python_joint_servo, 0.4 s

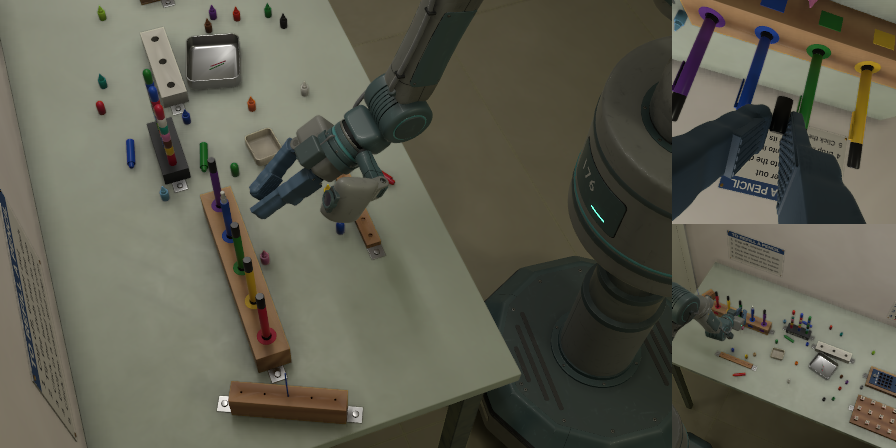R joints 8 44 119 -17 -40 6, 690 -40 157, 83 8 -56, -10 100 0, 12. Torso joints 235. Base. Camera 755 701 1217, -13 -54 -83, -97 24 -1
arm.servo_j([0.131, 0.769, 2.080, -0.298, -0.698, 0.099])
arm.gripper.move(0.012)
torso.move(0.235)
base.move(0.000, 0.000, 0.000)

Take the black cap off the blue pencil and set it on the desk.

arm.servo_j([0.112, 0.955, 2.083, -0.232, -0.880, 0.031])
arm.gripper.move(0.000)
